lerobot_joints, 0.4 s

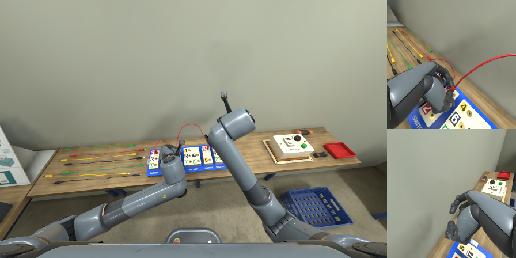R joints 13 13 -30 128 -20 -100 111, 545 -135 232, 58 40 -71, 42 -89 -16, 7, tips 17 30 107, 25 63 109, 6 44 75, -13 40 66. L joints 11 34 -59 120 -22 -89 152, 491 86 68, 60 -39 -70, -40 -90 17, 0, tips 13 -37 108, 25 -56 111, 6 -46 62, -14 -43 56. Torso joints 722. Base. Head 0 48. Camera 129 0 625, 67 0 -74, 0 -100 0
{"right_j1.pos": 13.0, "right_j2.pos": 12.6, "right_j3.pos": -29.8, "right_j4.pos": 128.1, "right_j5.pos": -20.0, "right_j6.pos": -100.0, "right_j7.pos": 110.6, "right_grip.pos": 7, "right_thumb_x.pos": 17.2, "right_thumb_y.pos": 29.9, "right_thumb_z.pos": 107.4, "right_index_x.pos": 25.4, "right_index_y.pos": 63.1, "right_index_z.pos": 108.8, "right_middle_x.pos": 5.6, "right_middle_y.pos": 43.6, "right_middle_z.pos": 75.0, "right_ring_x.pos": -13.1, "right_ring_y.pos": 40.3, "right_ring_z.pos": 66.5, "left_j1.pos": 10.7, "left_j2.pos": 34.3, "left_j3.pos": -59.4, "left_j4.pos": 119.8, "left_j5.pos": -22.4, "left_j6.pos": -88.6, "left_j7.pos": 151.6, "left_grip.pos": 0, "left_thumb_x.pos": 12.7, "left_thumb_y.pos": -36.6, "left_thumb_z.pos": 108.2, "left_index_x.pos": 24.7, "left_index_y.pos": -55.5, "left_index_z.pos": 110.5, "left_middle_x.pos": 5.6, "left_middle_y.pos": -45.6, "left_middle_z.pos": 62.3, "left_ring_x.pos": -13.6, "left_ring_y.pos": -43.3, "left_ring_z.pos": 56.1, "t1.pos": 721.9, "forward.pos": 0.0, "left.pos": 0.0, "turn_left.pos": 0.0, "pan.pos": -0.1, "tilt.pos": 47.9}

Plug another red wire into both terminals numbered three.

{"right_j1.pos": 13.0, "right_j2.pos": 12.6, "right_j3.pos": -29.8, "right_j4.pos": 128.1, "right_j5.pos": -20.0, "right_j6.pos": -100.0, "right_j7.pos": 110.6, "right_grip.pos": 7, "right_thumb_x.pos": 17.1, "right_thumb_y.pos": 30.0, "right_thumb_z.pos": 107.4, "right_index_x.pos": 24.9, "right_index_y.pos": 63.6, "right_index_z.pos": 109.1, "right_middle_x.pos": 5.6, "right_middle_y.pos": 43.6, "right_middle_z.pos": 75.1, "right_ring_x.pos": -13.3, "right_ring_y.pos": 40.2, "right_ring_z.pos": 65.8, "left_j1.pos": 10.5, "left_j2.pos": 34.2, "left_j3.pos": -59.6, "left_j4.pos": 119.3, "left_j5.pos": -22.7, "left_j6.pos": -88.2, "left_j7.pos": 152.1, "left_grip.pos": 0, "left_thumb_x.pos": 21.8, "left_thumb_y.pos": -64.7, "left_thumb_z.pos": 90.4, "left_index_x.pos": 22.7, "left_index_y.pos": -29.5, "left_index_z.pos": 88.5, "left_middle_x.pos": 5.6, "left_middle_y.pos": -44.6, "left_middle_z.pos": 63.5, "left_ring_x.pos": -13.6, "left_ring_y.pos": -43.3, "left_ring_z.pos": 56.4, "t1.pos": 721.8, "forward.pos": 0.0, "left.pos": 0.0, "turn_left.pos": 0.0, "pan.pos": -0.1, "tilt.pos": 47.9}
